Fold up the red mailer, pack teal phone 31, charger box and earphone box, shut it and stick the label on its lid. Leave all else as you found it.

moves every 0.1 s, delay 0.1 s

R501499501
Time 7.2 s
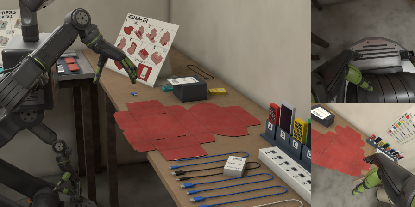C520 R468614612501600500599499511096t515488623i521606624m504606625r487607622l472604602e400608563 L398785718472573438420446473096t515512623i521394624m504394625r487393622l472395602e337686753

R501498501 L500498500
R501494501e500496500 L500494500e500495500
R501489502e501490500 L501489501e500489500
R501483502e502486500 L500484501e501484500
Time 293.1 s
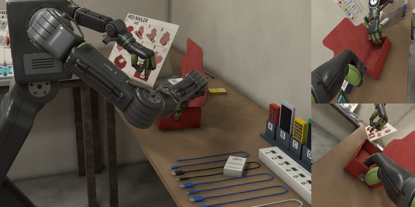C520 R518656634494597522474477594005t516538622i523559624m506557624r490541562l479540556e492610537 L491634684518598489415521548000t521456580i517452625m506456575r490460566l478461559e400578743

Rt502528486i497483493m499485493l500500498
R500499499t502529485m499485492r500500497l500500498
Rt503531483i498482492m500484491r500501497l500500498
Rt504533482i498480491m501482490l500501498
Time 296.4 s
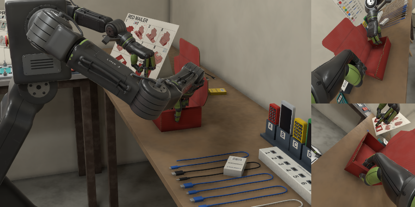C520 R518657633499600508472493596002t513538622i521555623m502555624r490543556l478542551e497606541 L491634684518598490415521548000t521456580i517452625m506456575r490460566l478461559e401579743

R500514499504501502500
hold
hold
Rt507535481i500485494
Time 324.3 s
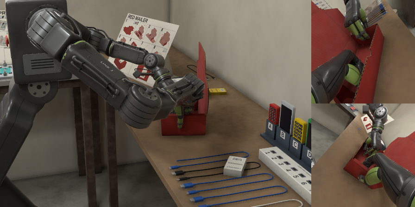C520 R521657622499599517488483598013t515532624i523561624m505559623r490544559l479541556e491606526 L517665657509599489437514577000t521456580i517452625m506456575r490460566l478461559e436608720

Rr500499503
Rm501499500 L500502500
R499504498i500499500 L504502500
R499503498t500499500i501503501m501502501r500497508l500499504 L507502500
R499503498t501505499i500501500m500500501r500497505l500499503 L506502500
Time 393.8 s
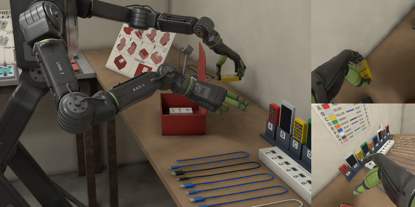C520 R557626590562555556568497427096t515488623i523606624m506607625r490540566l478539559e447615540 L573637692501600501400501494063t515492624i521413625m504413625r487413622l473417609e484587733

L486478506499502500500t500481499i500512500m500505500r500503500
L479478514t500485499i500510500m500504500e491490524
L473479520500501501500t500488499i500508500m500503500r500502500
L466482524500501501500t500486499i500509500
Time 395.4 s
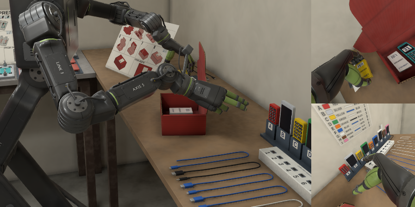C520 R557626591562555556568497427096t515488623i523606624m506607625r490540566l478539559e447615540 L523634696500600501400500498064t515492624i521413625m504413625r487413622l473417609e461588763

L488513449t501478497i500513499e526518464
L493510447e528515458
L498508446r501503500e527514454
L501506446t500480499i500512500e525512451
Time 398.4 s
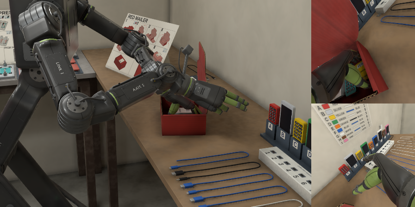C520 R557626590562555556568497427096t515488623i523606624m506607625r490540566l478539559e447615541 L525665632500600500400500499089t515505624i521402625m504397625r487402622l472402605e480609706

L500488500m500503500
L499485500m500504500
L499483501m500503500l500501501
L499474501
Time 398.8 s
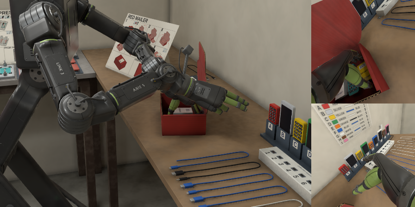C520 R557626590562555556568497427096t515488623i523606624m506607625r490540566l478539559e447615540 L525661631500600500400500499088t515505624i521402625m504400625r487402622l472402605e481607706

L499464501i500499500r500499500l500499500
L500458501
L497461504t500502500i500498500m500498500r500498500l500498499e509482503
L487474519500502500500m500497500l500498499e504488520
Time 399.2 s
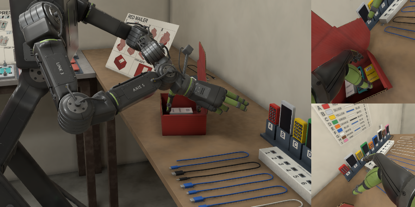C520 R557626590562555556568497427096t515488623i523606624m506607625r490540566l478539559e447615540 L525645632500600500400500499088t515505624i521401625m504402625r487401622l472402606e484602707

L476488537500503500500t500503500i500497500m500496500r500497500l500497498e496497540
L470495548500504500500
L469496549500504500500t501503499i500497500m500497500r500496500l500497498
L469496548500504501500
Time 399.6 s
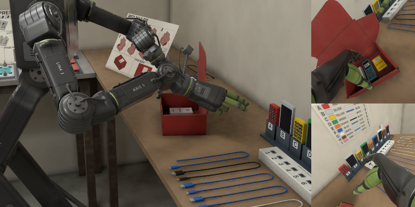C520 R557626591562555556568497427096t515488623i523606624m506607625r490540566l478539559e447615541 L515640647501600500400501504095t515508624i521398625m504398625r487398622l473402605e483600722

L471496544501504501500
L481498527t500501500l499496498
L492500510
hold
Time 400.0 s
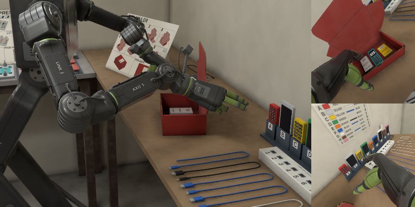C520 R557626591562555556568497427096t515488623i523606624m506607625r490540566l478539559e447615540 L506639661501600500400501508096t515510623i521396625m504396625r487396622l473401605e476600739

hold
hold
hold
hold
Lt500501500i500499500m500499500
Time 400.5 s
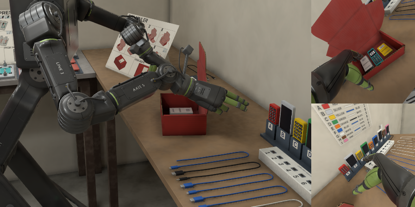C520 R557626590562555556568497427096t515488623i523606624m506607625r490540566l478539559e447615540 L506639661500600501400500508096t515510624i521396625m504396625r487396622l472398604e475600739

Lt500502499i500498499m500498500r500499500l500498499
Lm500498500r500498500
Lm500498500l500498499
hold
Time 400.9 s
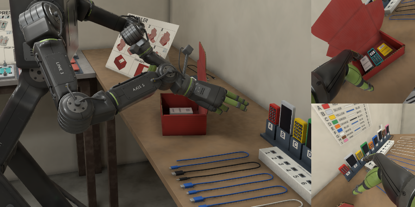C520 R557626590562555556568497427096t515488623i523606624m506607625r490540566l478539559e447615540 L506639661500600501400500508096t515512623i521398625m504394625r487394622l472396603e475600739

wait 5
Rr500500501
Ri499500500r500498512l501499504
Ri498500500m499500500r498512541l501501527
Rm498500500r497539553l497525547
Rr496564539l492559539
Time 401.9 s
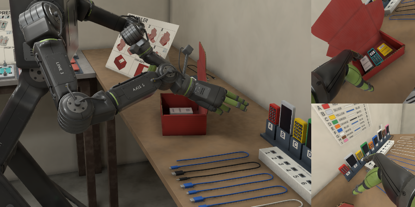C520 R557626590562555556568497427096t515488623i522606624m506607625r490538583l480536568e447615540 L506639661500600501400500508096t515512623i521398626m504394625r487394622l472396602e475600739

Rr500548515l492562515
Rr501524501l496536497
Rr501512498l500512495
Rl500506497
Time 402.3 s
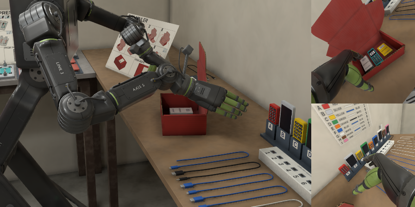C520 R557626590562555556568497427096t515488623i521606624m504607625r488599623l471599605e447615540 L506639661500600501400500508096t515512623i521398626m504394625r487394622l472396602e475600739

hold
hold
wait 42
R498499502t500511501i500489501m500488500r500488500l501491504 Lt500482502i500510500m500512500r500512500l500509505
R497499504 L499500501
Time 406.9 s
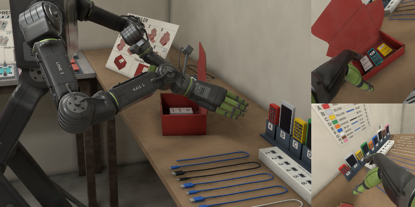C520 R557626590562555556568497427096t515488623i521606624m504607625r488607621l471604602e447615540 L506639661500600501400500508096t515512623i521397625m504394625r487394622l472396602e475600739

R497499505t500512500i500488500m500489499r500488500l501493503 L499501501t500485501i500510500m500512500r500510499l500509504
R497499505t500505500i500496500m500495500l500496502 L499501501t500489500i500510500m500512500r500510499l501509503
R498499504i500499500m500499500l500497502 Lt500488500i500511500m500512500r500511500l501510502
R498499504t500501500i500499500m500497500 L499500501t500487500i500510500m500512500r500512500l500516501
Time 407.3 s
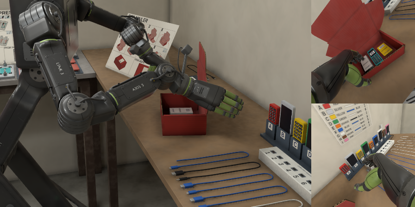C520 R556626592562555556568497427076t515502624i521592625m504593625r488592622l472595607e447616541 L506639661500600501400500508068t515493625i521410626m504409625r487408621l472408608e475600740

R498499504e502499500 L499501501t500489500i500510500m500512500r500512500l500513500
R498499505m500498500 L499501501t500491500i500512500m500512500r500512500l500511500
R498498504 L499501500t500499499i500503499m500501499r500507500l500502500
R497498504 L499501500t501484496i500510498m500505499r500507500l500504500
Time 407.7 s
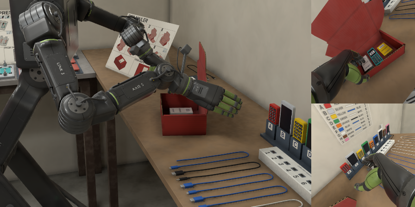C520 R556626593562555556568497427073t516503624i521591625m504591625r488592622l472593608e447616541 L506640661500600501400500508038t515478625i521425626m504425625r487424622l473425609e475600740

R497498504 Lt500497499i500504499m500502500
R497498504501499499500 L499501501t501483495i500512498m500507499
L499501501t499506502i500500501m500503501e501497501
R499499501500500500500 L499501501t500494499i500503500m500502500
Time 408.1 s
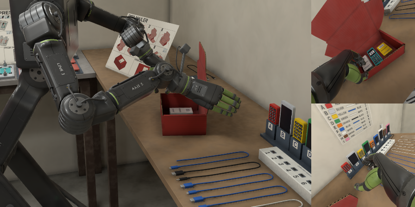C520 R555626595562554557569498427073t516503624i521591625m504591625r488592622l472593608e447616542 L506641661500600501400500508022t516469622i521434624m504429625r487431621l473429609e475601740

L499500500t499509503i500496502m500500501
L499501500
L499501500i500497500
L499501501
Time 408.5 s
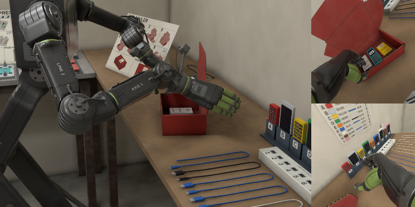C520 R555626595562554557569498427073t516503624i521591625m504591625r488592622l472593608e447616542 L506642661500600501400500508025t515472624i521433626m504431625r487431621l473429609e475600740

L499501501i500499500
L499501501
L499501501
L499501501
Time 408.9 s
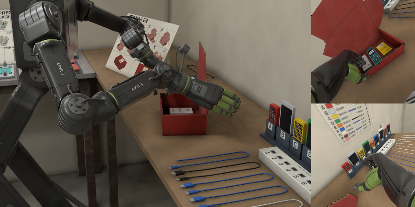C520 R555626595562554557569498427073t516503624i521591625m504591625r488592622l472593608e447616542 L506642661500600501400500508028t515474625i521431626m504431626r487431621l473429609e475600740

L499501501
L499501500
L499501500
L499501500
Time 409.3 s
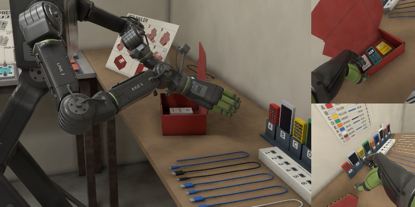C520 R555626595562554557569498427073t516503624i521591625m504591625r488592622l472593608e447616542 L506643661500600501400500508028t515474625i521431626m504431626r487431621l473429609e475601740

L499501501
L499503501t501498500i500502500m500501500r500502500l500502500
L499512501t501493498i500504499m500502499
L499520501t500496500i500504500m500505500r500504500l500504500
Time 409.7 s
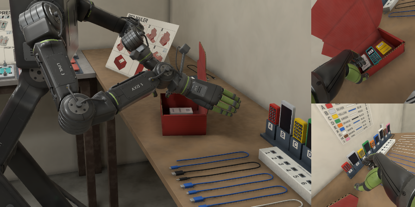C520 R555626595562554557569498427073t516503624i521591625m504591625r488592622l472593608e447616542 L506644661500600501400500508028t515474625i521431626m504431626r487431621l473429609e474601740

L499518501t501488497i500506498m500503499
L499512500t500499501i500504500m500504500r500504500l500504500
L499506500t500496499i500503500r500503500l500503500
L499504500499500500500t501487495i499508498m500505499r500505500l500505500
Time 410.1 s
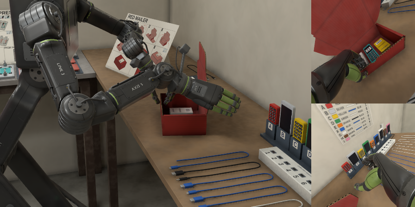C520 R555626595562554557569498427073t516503624i521591625m504591625r488592622l472593608e447616542 L506652661500600501400500508013t516465623i521438624m504435625r487435621l472433609e472605740

L499503501t500501500i500501500m500502500
L499503501t501491497i500505498m500503499r500504500l500504500
Lt503479491i500511496m500506498
Lt505466481i499519492m500510496r501500500l500499500
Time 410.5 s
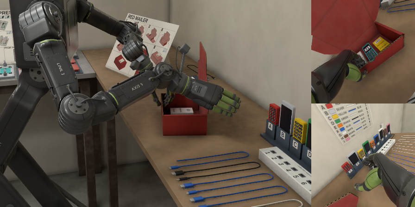C520 R555626595562554557569498427073t516503624i521591625m504591625r488592622l472593608e447616542 L506654661500600500400500508005t516461622i521442624m504439625r487440622l472438609e471606740

Lt504471483r500501500l500501500
Lt504472484i499521491m500508497r500503500l500503500
Li499522490r500504500l500504500
L499500501t504472483i500523489m501509496l500504500
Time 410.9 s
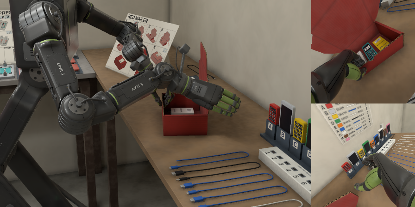C520 R555626595562554557569498427073t516503624i521591625m504591625r488592622l472593608e447616542 L506654661500600500400500508000t516454620i519442624m504443623r487442622l472440609e471606740

Lt504470482i500524489m501510496r501506498
hold
hold
hold
hold
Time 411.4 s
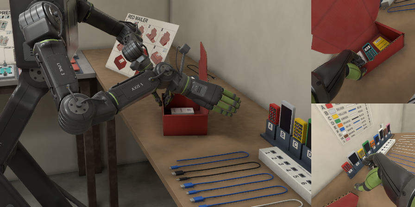C520 R555626595562554557569498427073t516503624i521591625m504591625r488592622l472593608e447616542 L506654661500600500400500508000t516455621i521443625m504444624r488445622l472444609e471606740

hold
R498498501
hold
hold
R499499501
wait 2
R491499510
R482499519 L499501501
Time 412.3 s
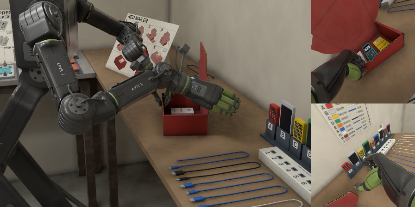C520 R555626595562555557569498427073t516503624i521591625m504591625r488592622l472593608e447616542 L506654661500600500400500508000t516455621i521443625m504444624r488445622l472444609e471606740

R474499522 L498505501
R469500522500499500500t500499500e489507502 L498508501
R473500525500494500500t501496500e492503498 L498509501
R482500527500489500500i500499500m500499500r500499500l500499500e498498497
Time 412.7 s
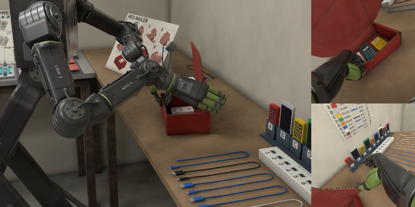C520 R545626603562555557569497428069t514507624i521591625m504591625r488592622l472593608e444620543 L506654661501600500400501508000t516455621i520443625m504445624r488447621l472444609e471606740

R491500526499484500500 Lt504469480i499522490r500504498l500501500
R497499523499482500500t501498500r500496500l500498501
R500499521500482500500t501507500i500496500m500498500
R501499520500483500500t502517499i499491500m500495500r500495500l500496501
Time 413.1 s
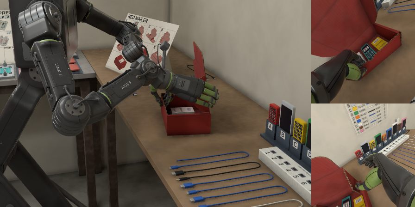C520 R540627615546555569584497446068t514507625i521590625m504590625r488589622l472591608e444617541 L507654661501600499400501508000t517455621i521443625m504445624r488447621l472445609e471606740

R501498518499484500500t503531495i499483499m500491499
R502499515499487500500t503533492i499480498m500487499r500495500l500495500
R503499513500489500500t500487501i501502500m500497500
R502499512500490500500t499474504i501506501m500499501r500495500l500497500
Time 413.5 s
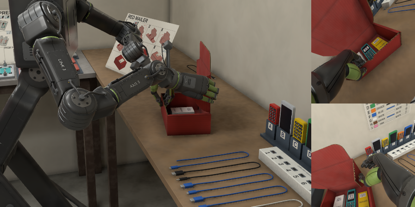C520 R540627622530556577594496466019t516540619i520570624m504579624r488584622l472585609e449612539 L507654661501600499400502508000t517455621i521443625m504445624r488447621l472445609e471606740

R502498511500491500500t500467505m500501501l500497500
R502499510500493500500i500498500m500496500r500495500l500495500
R501499508499493500500
R501499507499493500500t502501500i500495500m500495500r500495500l500495500
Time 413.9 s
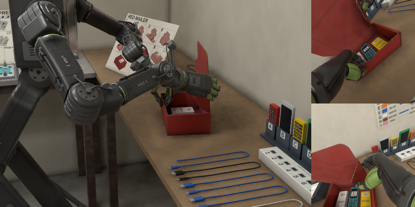C520 R541627627520556580598496478055t514507625i521578625m504578625r488579622l472581609e453608539 L507654661501600499400501508000t517455621i521443625m504445624r488447621l472445609e471606740

R501499507500494500500t501503500i500499500m500499500
R501499507500495500500t502520498i500492499m500496499r500495500l500495500
R501498506500496500500t503538492i499483496m500491497
R501499504500496500500t505545486i499477494m500487497r500494499l500496500
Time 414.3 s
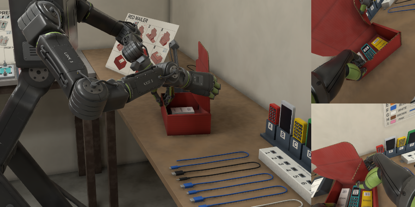C520 R541626629513556582599496487048t514512624i521574625m504576625r488574622l472576609e457604539 L507654661501600499400501508000t517455621i521443625m504445624r488447621l472445609e471606740

R500499505500496500500t504533488i499482495r500494499e507491499
R500498505500496499500t503521491i500479493m500485497r500495499l500490500
R500499505500495500500t501513495i500479493m500486497r500496499l500489500
R500499506500495500500t501510497i500481494m501487497l500489500
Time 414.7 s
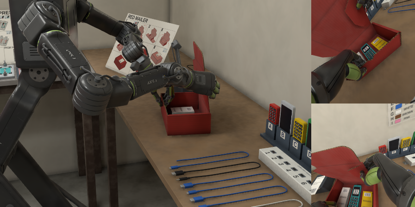C520 R542626630508557582600495493001t516545618i521559623m504562623r488567621l472568609e460601538 L507654661501600499400501508000t517455621i521443625m504445624r488447621l472445609e471606740

R500499507500496500500t502516493i498481493m501488496r500497500 L496508500
R499500507499496500500i498484493
R498500506499496500500t503519490i499483492r500498500
R498500506500497500500t505523489i501478491m500486495r500497500l501495500
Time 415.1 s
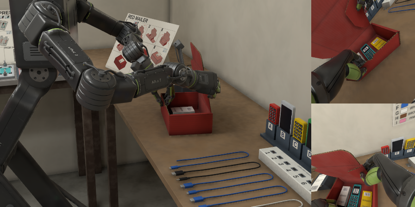C520 R543626631504557582600495499000t514542619i520556624m504560624r488564621l472559609e462598538 L507654661502600500400502508000t517455621i521442625m504445624r488447620l472445609e471606740

R498500506500497501500
R498500506500496501500t505524488i500478490m501485494r500497499
R496500506500496501500t505526486i498478489m501484493r500496499l500497500
R496500506500497500500
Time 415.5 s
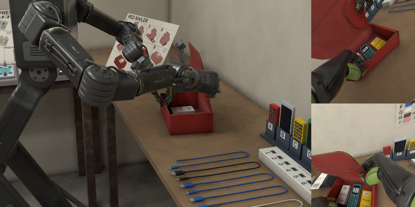C520 R543626631500557582600495503000t514541620i522554624m504558625r488563620l473555609e464595538 L507654661502600500400502507000t517455621i521442625m504445623r488448620l472445609e471606740

hold
R496501505500498501500
hold
hold
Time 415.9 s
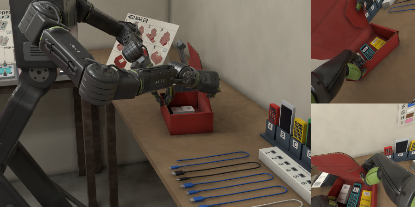C520 R543626632498557582600495506000t513541621i521554624m502558625r487562621l472553609e464594538 L507654661502600500400502507000t517455621i521442625m504445623r488448620l472445609e471606740

hold
Rt505521491i499484493m502488495
R492502505t502508497i500495498m501496498r500499500
R489502505t500499500i499501500m500501500r500501500l500501500
R491501506t500497500i498504500m499503500r500503500l500504500
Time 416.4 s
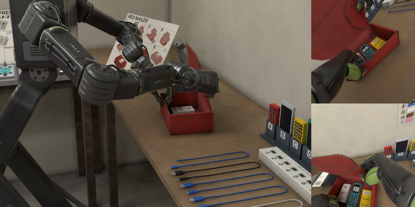C520 R542626631498557582600495506001t513540621i524553624m502558625r487562621l472553609e464594538 L507654661502600500400502507000t517455621i521442625m504445623r488448620l472445609e471606740

R493501505t501500500i499501500m500499500r500500499l500501500
R491499500t501499500i499502500m500501500r500501500l500502500
R488497495t502491501i500511500m500508499r500507500l500514500
R490498496t503480502i500520500m500516498r501513500l500518500
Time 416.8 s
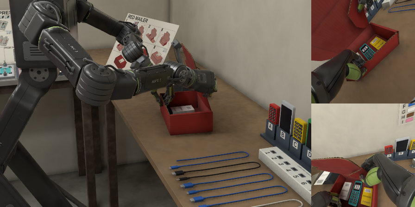C520 R539625632498557582600495506008t512536621i521557625m502562626r487566621l472555609e462594537 L507654661502600499400502508000t517455621i521442625m504445623r488448620l472445609e471606740

R495498495t504485502i500513500m501507498r501508500l499512500
R499489483t504477501i499514500m502514498r501514500l500515500 L497508500501500502500
R500478469t503475500i500513501m503517499r501518499l501515500
R500473462t501487501m504517499r500513499
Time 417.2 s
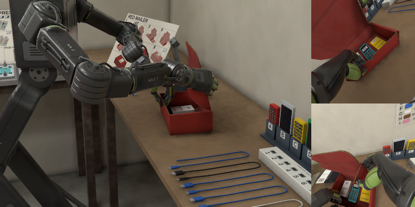C520 R537623628497557582600495507045t515517624i521575625m503578624r488580621l471573610e460592533 L507654661502600499400502508000t517455621i521442625m504445623r488448620l472445609e471606740

R500474465t499500500i500505500m501505501r499500500
R500483478m499496502r499493501l500503499
Rt499505500m498493501
Rl500502500
